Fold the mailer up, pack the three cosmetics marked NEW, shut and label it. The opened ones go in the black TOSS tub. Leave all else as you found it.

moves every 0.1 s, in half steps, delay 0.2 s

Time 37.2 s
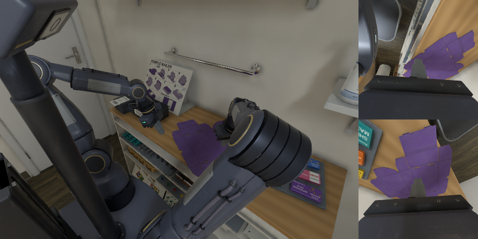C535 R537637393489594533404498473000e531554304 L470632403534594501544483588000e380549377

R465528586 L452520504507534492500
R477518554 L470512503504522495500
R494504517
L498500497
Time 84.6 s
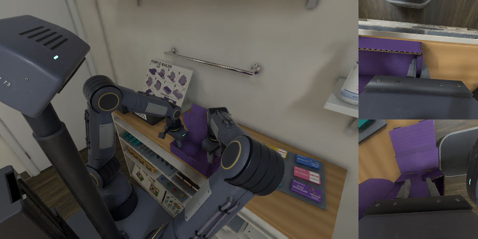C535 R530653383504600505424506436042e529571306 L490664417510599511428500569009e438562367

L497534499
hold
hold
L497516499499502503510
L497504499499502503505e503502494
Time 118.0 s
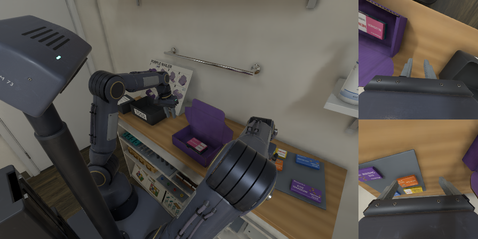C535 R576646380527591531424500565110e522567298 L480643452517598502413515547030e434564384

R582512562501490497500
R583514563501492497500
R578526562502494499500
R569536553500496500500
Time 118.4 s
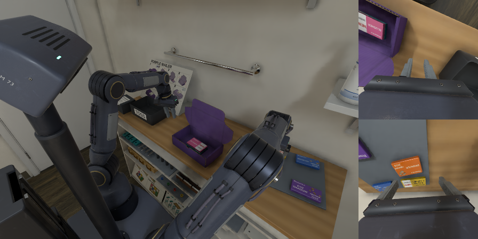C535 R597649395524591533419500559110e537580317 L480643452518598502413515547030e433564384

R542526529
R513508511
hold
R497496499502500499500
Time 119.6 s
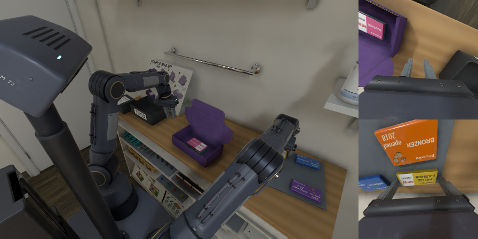C535 R608662404523591534418500557110e544591326 L480643452517598502413515547030e433564384

R499498498500500500460
R499498498500500500460
R500498500500500500460
R498498501500500500460
R497498499500500500490
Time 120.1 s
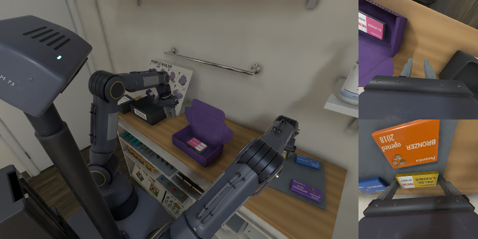C535 R608663404523591533418500557104e545592326 L480643452517598502413515547030e433564384

R497498499500500500490
R499498498500500500490
R499498498500500500490
hold
hold
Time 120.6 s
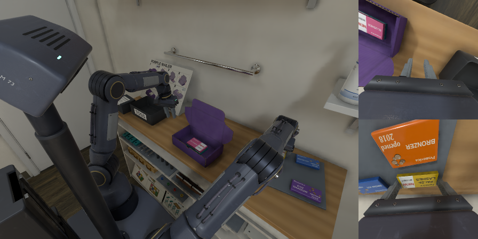C535 R608663404523591533418500557097e545592327 L480643452517598502413515547030e433564384

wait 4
R497498499
hold
hold
hold
R499472498
R493448495
R467436477
R440444458
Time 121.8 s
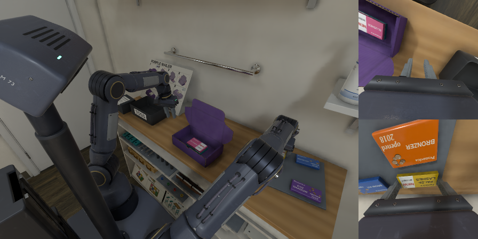C535 R608661404523591533418500557097e544591326 L480643452517598502413515547030e433564384

R422458443502502499500e456430429
R414476436500504500500
R411484435498506501500
R411484435498508501500
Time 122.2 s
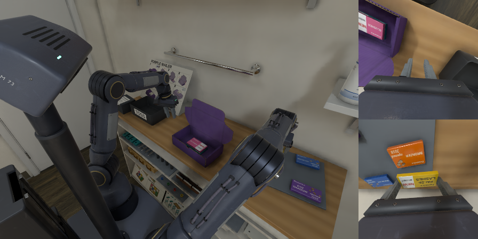C535 R595649395524591534419500558097e534576312 L480643452517598502413515547030e433564384

R411484435498508501500
R409484436498508501500
R410484441500508500500
R410486454501506502500
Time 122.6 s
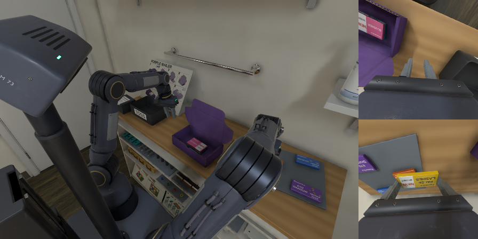C535 R579647383526591532421500562097e524568300 L480643452517598502413515547030e434564384

R409490493499506503500
R410494536498508501500
R414498564498508501500
R417500574500506500500
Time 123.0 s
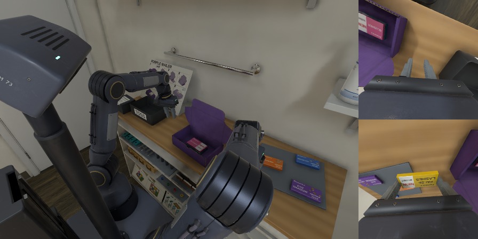C535 R557644376527591531425500566097e514563290 L480642452517598502413515547030e434564384

R422500573500506500500
R420498574500508500500
R418498575
R421498576502504499500
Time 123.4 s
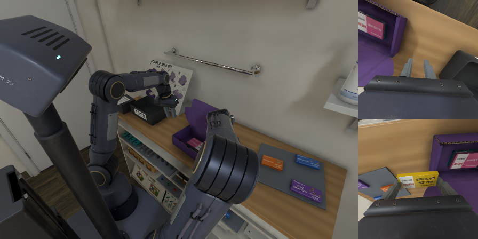C535 R540644391529591529429500571097e513564303 L480643452517598502413515547030e434564384

R420498574
R423504571
R436532558
R457562542
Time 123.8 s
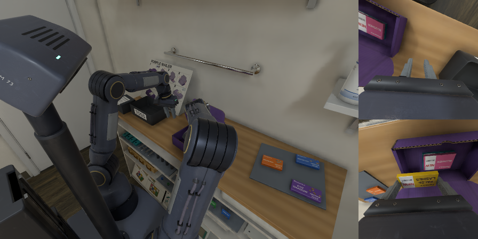C535 R525644406530591528431501573097e509565315 L480643452517598502413515547030e434564384

R478568522
R493554504501500502512
R500528496
R501510497500500500500
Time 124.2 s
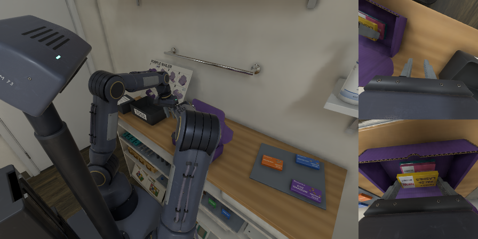C535 R514656416530591528431501573097e505569329 L480643452517598502413515547030e434564384

hold
hold
hold
hold
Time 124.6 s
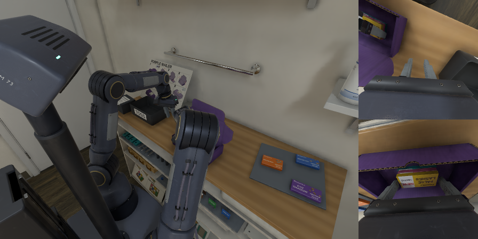C535 R514659416530591528431500573109e504569330 L480643452517598502413515547030e434564384

R501498497
hold
R501498497
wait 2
R501470497 L508494507496488500500
R501442497502498499500 L515488515489478501500
R500434491504484500500 L520486519488474502500e550522520
R498442485507470501460 L520488519488474502500
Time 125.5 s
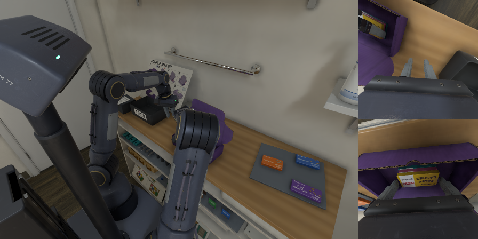C535 R515656416530591528431500573109e505569329 L481642453517598501411515544030e435564385

R500448484510464501460 L520488516488474502500
R498446485510462501460 L520488519488474502500
R499448482509462500500 L520488519488474502500
R501448481509462500500 L520486519488474502500
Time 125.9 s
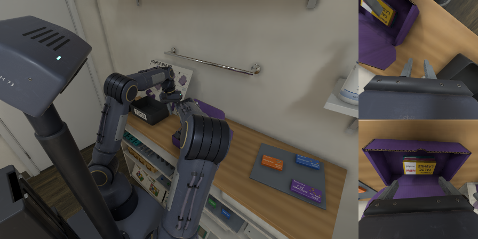C535 R515643413524590538419497559109e509566317 L485640457516599495404517524030e444569389

R507450480510464501460 L519486517488474502500
R515452478510464501460 L520488519488474502500
R524460477510464501460 L521488518489474501500
R529466477510462501500 L521488518489474501500
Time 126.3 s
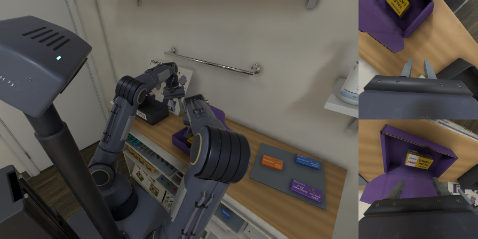C535 R515632410511587549406493534070e513564305 L490637461515598488401516503030e450574396

R534472479509462500500 L522490515487474501500
R538476479509462500500 L525492516487474501500
R541480479510462501500 L527494515488474502500
R541480479512462500500 L527494512488474502530
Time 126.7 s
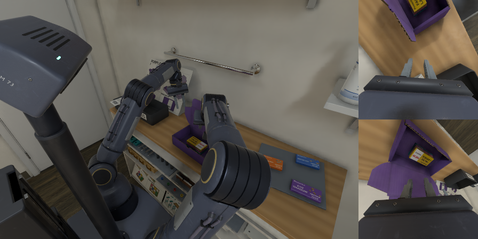C535 R523624405494582556400491502030e519565293 L495635466517597482403513480030e455583405

R540482478511462499500 L529496507489474501500
R540482478509462500500 L529498502489474501500
R543482478509462500500 L529498495487474501500
R544484485510462501500 L530498488487474501500
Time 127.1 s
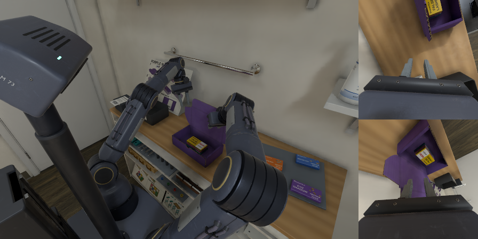C535 R531621401480578559403492477030e522567291 L501634468519596477408509463030e457588411

R542490497510462501500 L524498477488474502500
R542496509511462499500 L521498472488474502500
R533504523509464500500 L518498471489474501500
R523510533509466500500 L515498473489476501500
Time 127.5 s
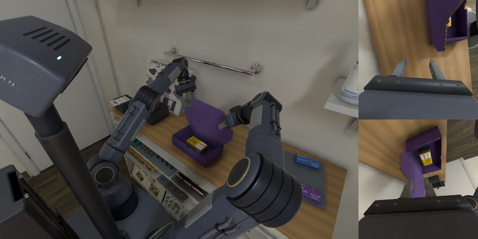C535 R540618398463574556413494450030e530571293 L507634466522593472417503444060e459592413

R511508524507478501500 L508496482493486499500
L502498492497494499500
hold
R497498499
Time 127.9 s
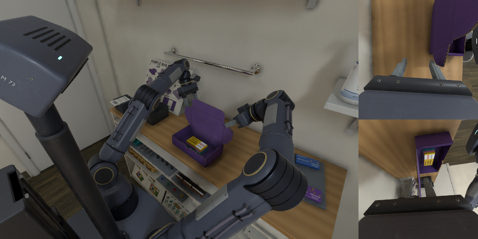C535 R546619403450571550427497431030e540579303 L511634461526591469427498432060e459589410

hold
hold
R497498499
hold
R497498499
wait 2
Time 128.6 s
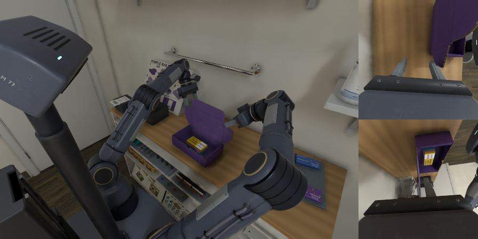C535 R546619404450570550427498431030e540579303 L511634461526591469427498431060e459589410

R480524518499500498488 L496498497
R464546534500498500483 L495498498498500501500
R466542530 L496500500
R482524517500500500500
R490510506
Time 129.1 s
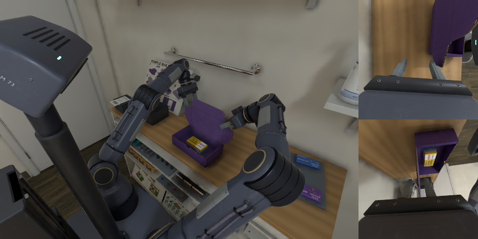C535 R541626408449570550428497431030e541580306 L510634461526591469427497431060e459589410

hold
hold
R499498498500500500487 L499498498
hold
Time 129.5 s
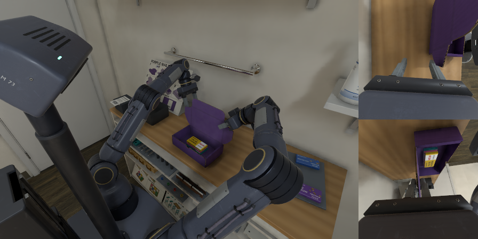C535 R540628410450571550428497431013e541580307 L510634461526591468427497431060e459589410

hold
hold
L494498494
L472498474494500494500e491468471
L453496453490498490500
